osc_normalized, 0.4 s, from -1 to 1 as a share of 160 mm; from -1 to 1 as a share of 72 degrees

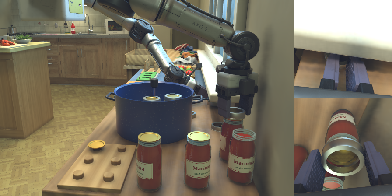R 628 -489 145, 0 0 -100, 93 36 0, 57. L 661 26 51, 88 -12 -46, -13 -99 0, 13. Base. Camera 401 -1168 378, -1 96 -28, 100 1 0

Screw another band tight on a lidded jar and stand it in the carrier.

[0.001, 0.003, -0.063, 0.000, 0.000, -0.013, -0.01, 0.203, -0.025, -0.090, 0.000, 0.000, 0.000, 0.71, 0.000, 0.000, 0.000]
